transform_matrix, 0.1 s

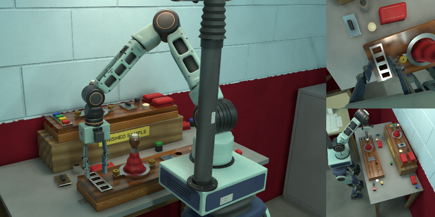R 335 278 105, -1 0 -100, -5 -100 0, 54. Base. Camera -784 779 751, 77 -55 -32, -57 -82 3
matrix: 0.999 -0.052 -0.008 0.335 -0.052 -0.999 -0.001 0.278 -0.008 0.001 -1.000 0.105; gripper: 0.054
base: 0.000 0.000 0.000

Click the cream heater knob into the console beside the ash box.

matrix: 0.959 -0.284 -0.008 0.380 -0.284 -0.959 0.001 0.276 -0.008 0.001 -1.000 0.107; gripper: 0.051
